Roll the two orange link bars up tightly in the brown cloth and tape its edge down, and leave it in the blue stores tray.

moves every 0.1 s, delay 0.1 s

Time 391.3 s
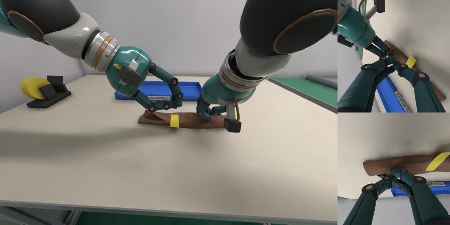C535 R530547314504583556400501507000t500499646i512503646m488502648e593475257 L504534307575564515441575472000t500506645i512497646m488497646e388477300 E526534

R501506491507500499500
R500503495505500500500
R500502498
hold
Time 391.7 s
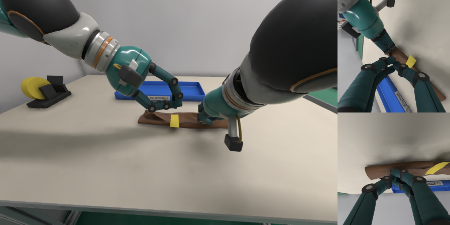C535 R530549311504578563400500507000t500499646i512503646m488502648e595479255 L504534307575565515441575472000t500506645i512497646m488497646e388477300 E526534

R500500500
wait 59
R500501498e499497501
R500503497
R500503496
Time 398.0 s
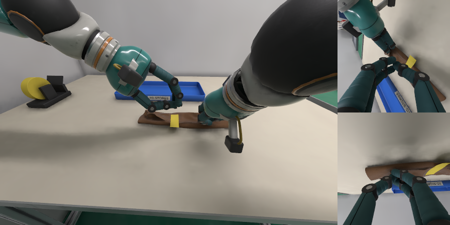C535 R530549311504578563400500506000t500499646i512503646m488502648e595479255 L504534307575564515441576472000t500506645i512497646m488497646e388477300 E526534

R500504495
hold
hold
hold
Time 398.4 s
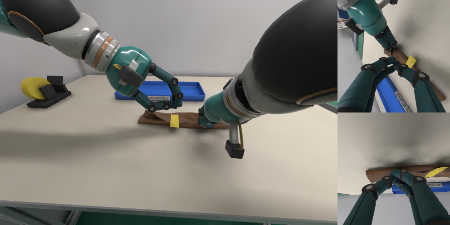C535 R530550310504578563400500506000t500499646i512503646m488502648e595479254 L504534307575564515441575472000t500506645i512497646m488497646e388477300 E526534

hold
Rt500508495i500496497m500493495 L499500500
Rt500486501i500516502m500514501
R500500499t500464502i500534502m500532501 L498499500
Rt500459502i500539502m500545500
Rt500469500i500530500 L498500500
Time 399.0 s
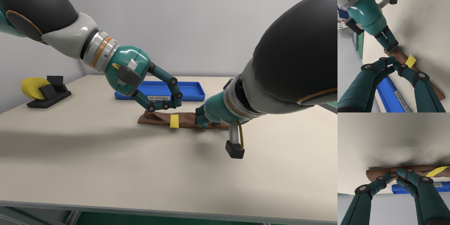C535 R530550309504578563400500506041t500470648i512529648m488528649e595479254 L503533307575564515441575472000t500506645i512497646m488497646e387476299 E526534

R501500499t500480497i500525497 L498500500
R501500498t500489498i500513498m500508498
R500499497499499500500i500506499 L498499500
R500496496497499500500
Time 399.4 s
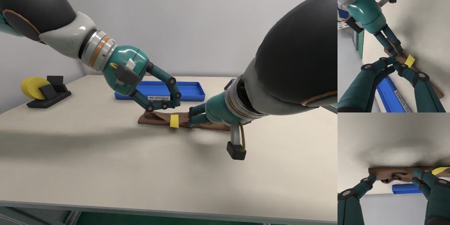C535 R530550309504578562400500506081t500451646i512550646m488549647e596479254 L502533307575565515441575472000t500506645i512497646m488497646e387476299 E526534

R501493496495500500500i500499500 L498500500
R501488496491500501500
R501483498488500501500 L498500500
R501482501487498500500
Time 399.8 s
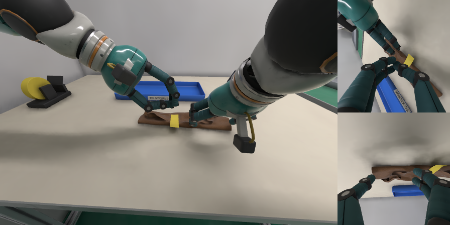C535 R530546307503584555400500506082t500450646i512550646m488549647e596475254 L502533307575564515441575472000t500506645i512497646m488497646e386475298 E526534

R500486502487495500500 L498499500
R500490503490490499500
R499493504493486498500 L498500500
R499495505493484498500 L498500500
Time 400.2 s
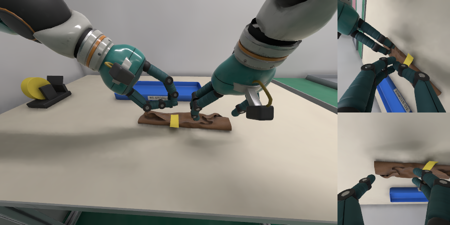C535 R530541307500592540400502495082t500450646i512550646m488549647e596467255 L501533307575564515441576472000t500506645i512497646m488497646e386475298 E526534

R499496506493484498500
R499497506494484498500 L499499500
R498497506494483498500 L498499500
R498497506494483498500
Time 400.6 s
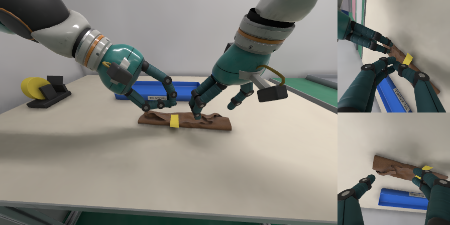C535 R530540310494595530404503471082t500450646i512550646m488549647e596463256 L500533307575565515441575472000t500506645i512497646m488497646e385474298 E526534

R498497506493483497500 L498500500
R497497505493484497500
R497497505494484498500 L498500500
R497499505494483498500e490498507
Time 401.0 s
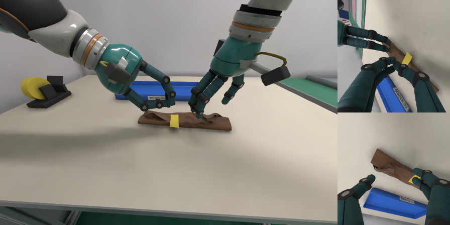C535 R529538312491598519414502448082t500450646i512550646m488549647e592462258 L499533307575564515441575472000t500506645i512497646m488497646e384473297 E526534

R497499505494483498500e487498508 L498499500
R496500505496483497500 L498499501
R494499506498483497500 L498499501
R493502504498483497500 L498501500
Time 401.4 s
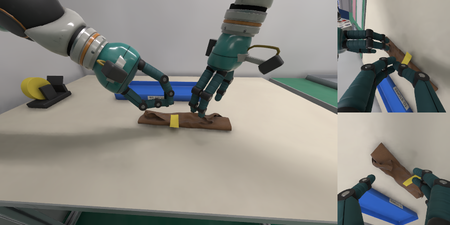C535 R527538314491599508433500426082t500450646i512550646m488549647e586462261 L499533307575564515441576472000t500506645i512497646m488497646e384472297 E526534

R493502504499483497500
R493502504499482497500 L499500500
R492503504499482497500 L498499500
R492503503499483497500
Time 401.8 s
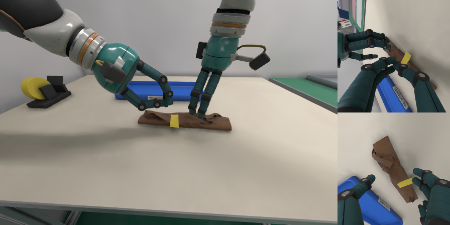C535 R523539315494600504455501411082t500450646i512550646m488549647e581463264 L498532307575565515441575472000t500506645i512497646m488497646e383471296 E526534

R492503503499483496500 L498500500
R492503503499483496500 L498500500
R492504503499483497500
R492504503499483497500e486500505 L498500500
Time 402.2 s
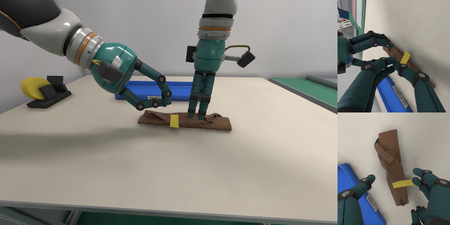C535 R520541317498600502479501402082t500450646i512550646m488549647e575465266 L497532307575564515441576472000t500506645i512497646m488497646e383471296 E526534

R493503503499484497500e486499505
R495501502499490498500
hold
R500500500
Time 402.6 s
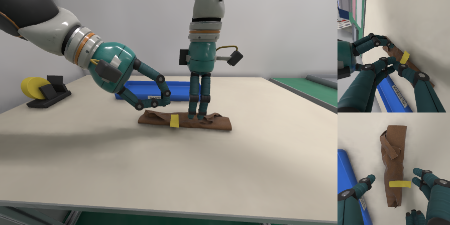C535 R518541317500600500494500400082t500450646i512550646m488549647e571464268 L497532307575564515441576472000t500506645i512497646m488497646e383470295 E526534

hold
hold
R499507500
R499514500
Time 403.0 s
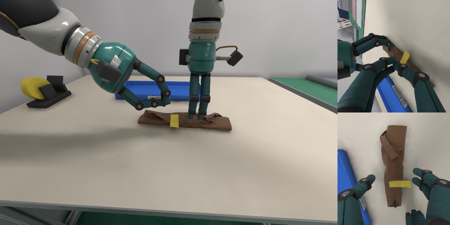C535 R518542317500600500494500400082t500450646i512550646m488549647e571465268 L497532307575564515441576472000t500506645i512497646m488497646e383470296 E526534

R499518500500501501500
R499517500500502501500
R499517501
R499516501500501500500
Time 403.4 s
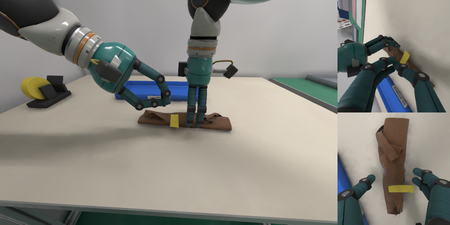C535 R518550318500600500492500400082t500450646i512550646m488549647e570470268 L497532307575564515441575472000t500506645i512497646m488497646e383470296 E526534

R499510500
R500503500
hold
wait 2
R500502500
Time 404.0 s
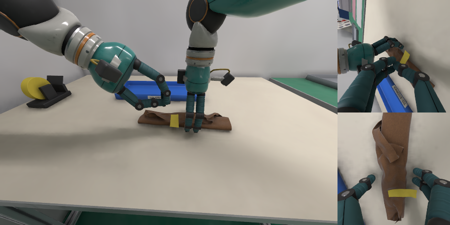C535 R517552317500600500491500400082t500450646i512550646m488549647e569472268 L497532307575564515441576472000t500506645i512497646m488497646e383470296 E526534

R500503500
R500503500
R500503500
R500503500
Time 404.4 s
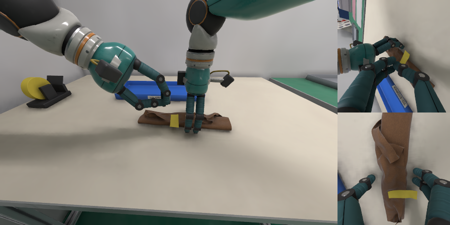C535 R517553317500600500491500400082t500450646i512550646m488549647e569472268 L497532307575564515441575472000t500506645i512497646m488497646e383470296 E526534

R500503500500501499500
R500503500
R500500500500500500500
Ri500499500
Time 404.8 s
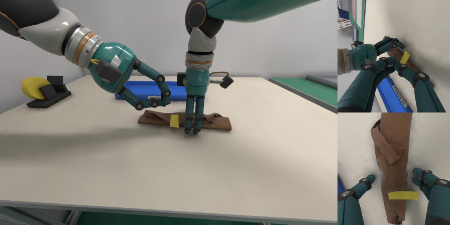C535 R517554317500600499491499400082t500450646i512550646m488549646e568473268 L497532307575564515441575472000t500506645i512497646m488497646e383470296 E526534

hold
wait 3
Ri500498500m500499500
Rt500504500i500494500m500495500
R500499500
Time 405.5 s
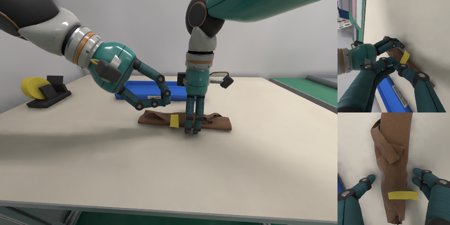C535 R517554317500600500491500400081t500450646i512548646m488549646e569473268 L497532307575564515441576472000t500506645i512497646m488497646e383470296 E526534

Rt500504500i500494500m500495500
Ri500495500m500495500
Rt500502500i500495500m500495500
Rt500502500i500495500m500495500
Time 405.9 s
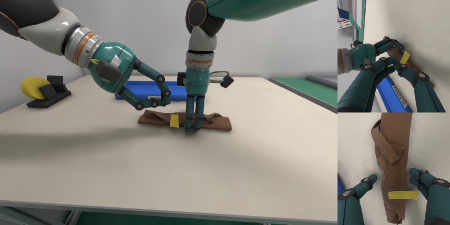C535 R517554317500600500491500400070t500454646i512541646m488542646e569472268 L497532307575564515441576472000t500506645i512497646m488497646e383470296 E526534

Rt500504500i500495500m500495500
Rt500505500i500495500m500495500
Rt500505500i500495500m500495500
Rt500505500i500495500m500495500
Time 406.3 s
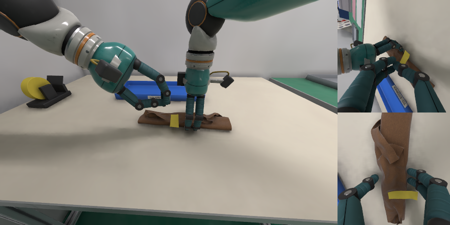C535 R517554317500600500491500400061t500459646i512536646m488537646e569472268 L497532307575564515441575472000t500506645i512497646m488497646e383470296 E526534

Rt500505500i500495500m500495500
Rt500505500i500495500m500495500
Rt500505500i500495500m500495500
Rt500505500i500495500m500495500
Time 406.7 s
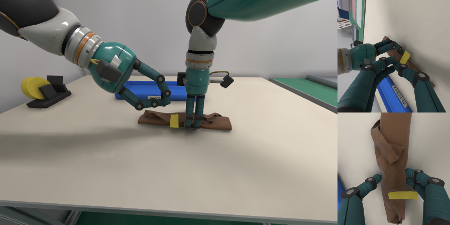C535 R517554317500600500491500400050t500464646i512531646m488532647e569473268 L497532307575564515441575472000t500506645i512497646m488497646e383470296 E526534

R500500500t500505500i500495500m500495500
Rt500505500i500495500m500495500
Rt500505500i500495500m500495500
Rt500506500i500495500
Rt500501500i500494500m500494500
Rt500501499m500497499
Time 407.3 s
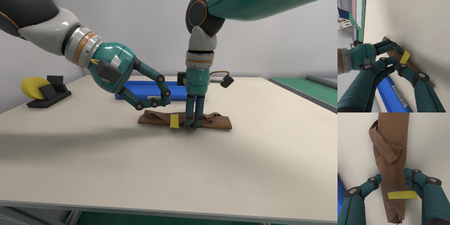C535 R517553317500600500491500400043t500468646i512528647m488529647e569472268 L497532307575564515441576472000t500506645i512497646m488497646e383470296 E526534

Ri500493499m500498499
Ri500493499
Rt500501500i500493499
Ri500497499
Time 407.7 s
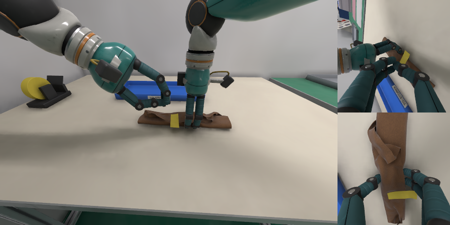C535 R517554317500600500491500400044t500466646i512526648m488528647e569472268 L497532307575564515441575472000t500506645i512497646m488497646e383470296 E526534

Rt500511497i500491497m500493498
Rt500520495i500484495m500486497
Rt500526492i500479493m500481495
Rt500526492
hold
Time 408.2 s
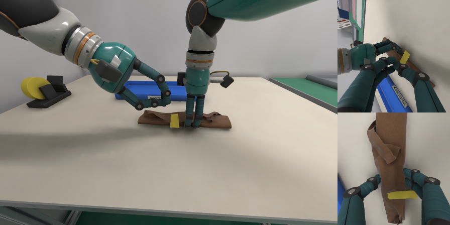C535 R517554317500600500491500400042t500467646i512526647m488527646e569472268 L497532307575564515441575472000t500506645i512497646m488497646e383470296 E526534

hold
R500499500 L503500504
R500497500 L505500508
R500495500 L507500510
R500494500 L507501509
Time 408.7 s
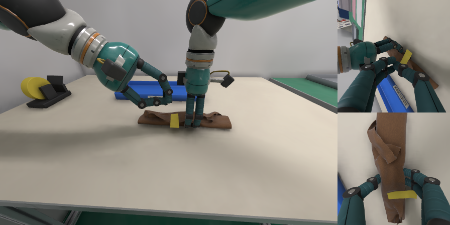C535 R517553317500600500491500400042t500467646i512526647m488527647e569472268 L499532310575564515441576472000t500506645i512497646m488497646e384471297 E526534

R500492500m500481494 L505503506501500500500
R500490500 L504503504
R500489500 L504503503501499500500
R500490500t500520493i500482494m500485495 L504504502501500499500
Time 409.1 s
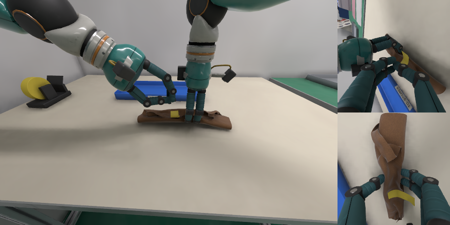C535 R517549317500600500491500400012t500484641i512514644m488514643e570470268 L501533312575564517441576473000t500506645i512497646m488497646e386473299 E526534

R500492500t500510497i500488497m500491498 L504505502501500499500
R500490500t500505500i500492499m500493500 L504505502502500500500
R500491499t500505500i500494500m500494500 L504505501
R500492500t500489507i500508505m500508505 L503505501501500500500
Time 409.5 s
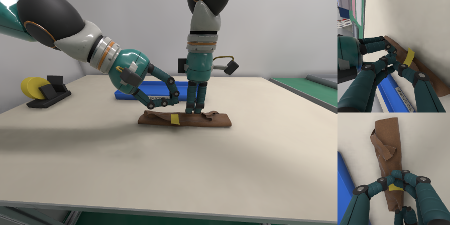C535 R517545317500600500491500400000t500494639i512503641m488505641e570468268 L502535313575563518441577474000t500506645i512497646m488497646e387476299 E526534

Rt500492507i500505505m500505505
Rt500495505i500503504m500503504
R500500500t500501502i500499502
Rt500504500i500496500m500496500 L500500500
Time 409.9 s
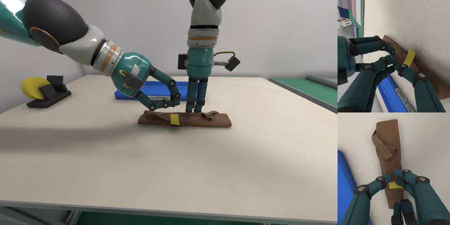C535 R517544317500600500491500400005t500487645i512508646m488510646e570467268 L503536313575563518441577474000t500506645i512497646m488497646e387478299 E526534

Rt500505500m500496500
Rt500495500i500509500m500507500 L499500501498499500500t500499500i500500499m500500499
R500499500t500485500i500519500m500517500 L495499502494494501500t500512502i500487502m500487502
R499498500t500477500i500523500m500523500 L491499504490490503500t500527502i500474502m500474502
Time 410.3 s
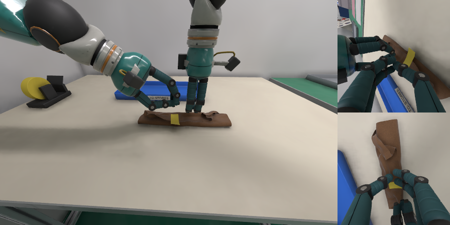C535 R517544317500600500491500400011t500485645i512512646m488513646e570467268 L502536314574564518442576469000t500508645i512495646m488495646e387477299 E526534

R499498500t500475500i500526500m500526500 L489498504488489503500t500538501i500461501m500461501
R499498500i500519500 L489498506487489503500t500530499m500469499
R500498500m500511500 L489498505487489503500i500479498m500479498
R500498500 L489498505487488503500
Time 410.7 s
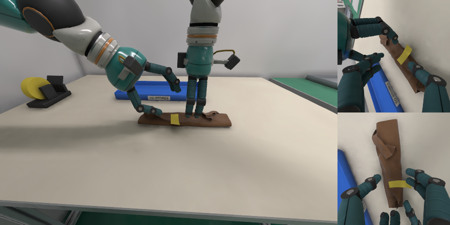C535 R517543317500600500491500400057t500462646i512536647m488536646e570467268 L498536315569570517445566449066t500543647i512460648m488460648e386474299 E526534

R500498500t500499500 L489499505487488502500
R499498500 L489499505487489502500
R499498500 L489500505488489503500
R499498500 L490500505488489503500
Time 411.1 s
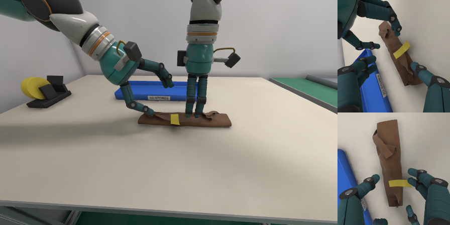C535 R517542317500600500491500400061t500460646i512538646m488539647e570466268 L493535318564576515453553429076t500547646i512454646m488454647e385470298 E526534

R500498500 L490502504487489503500
R500498500 L489503503487489503500
R499498500 L489504502488489503500
R499498500 L490505502488489503500
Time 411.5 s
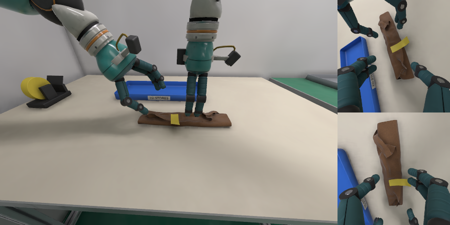C535 R517541317500600500491500400061t500460646i512539646m488539647e570466268 L488536319558581510464536414076t500547646i512454646m488454647e385467298 E526534

R499498500 L490505502487489503500
R500498500 L490505503487489503500
R500497500 L490505502488488503500
R499497500 L490506502488488503500
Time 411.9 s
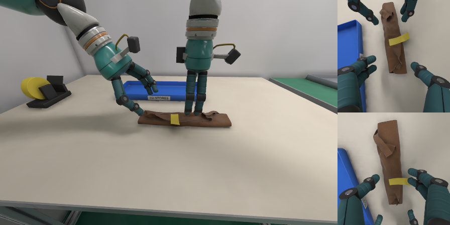C535 R517540317500600500491500400061t500460646i512539646m488539647e570465268 L484539320553585504479518404076t500547646i512454646m488454647e384467297 E526534

L489506502487489503500
R499499500 L490505502489491502500
L495503501494495501500
R500499500 L499501501498498501500
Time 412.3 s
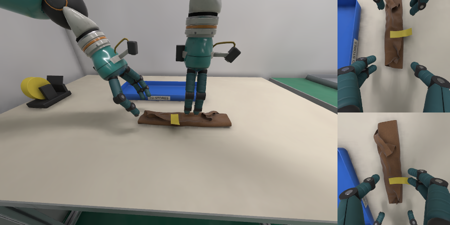C535 R516539317500600500491500400061t500460646i512539646m488539647e570465268 L479541321550586497493500400076t500547646i512454646m488454647e384467297 E526534

L500500500
hold
hold
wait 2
L504510500501500507500t500499500i500501500m500501500
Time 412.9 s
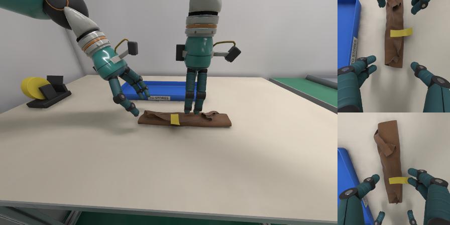C535 R516539317500600500491500400061t500460646i512539646m488539647e570465268 L479541321550587497494500400076t500547646i512454646m488454647e384467297 E526534

L509519500501500514500t500495500i500504500m500504500
L511523500501500517500t500498500i500502500m500502500e531519524
L510521501502499517500t500495500i500504500m500504500
L506512500502499511500t500501500i500500501m500499500
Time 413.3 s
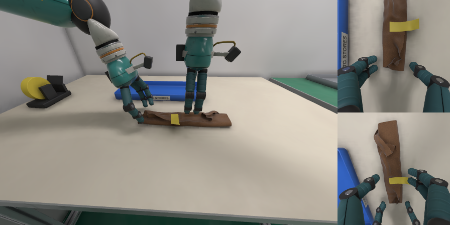C535 R516539317500600500491500400061t500460646i512539646m488539647e570465268 L483550320529596498494499400070t500544646i512456646m488456647e395474306 E526534

L502504500i500499500m500499500
Li500499500m500499500
hold
hold
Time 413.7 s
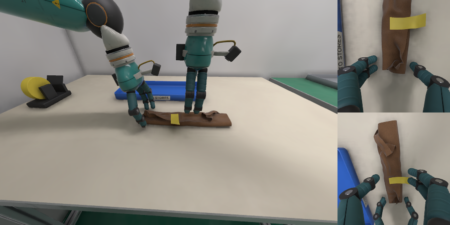C535 R516539318500600500491500400061t500460646i512539646m488539647e570465268 L483551320526597499494500400071t500545646i512456647m488456647e397475307 E526534

L500501500
L500502499
L500503499500501500500
L500503500
L500503500
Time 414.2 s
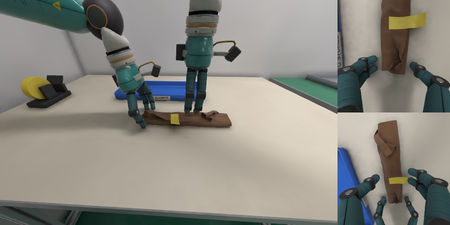C535 R516539317500600500491500400061t500460646i512539646m488539647e570465268 L483552320526597498493500400071t500545646i512456647m488456647e397476307 E526534

L500503500
L500500500
hold
hold
hold
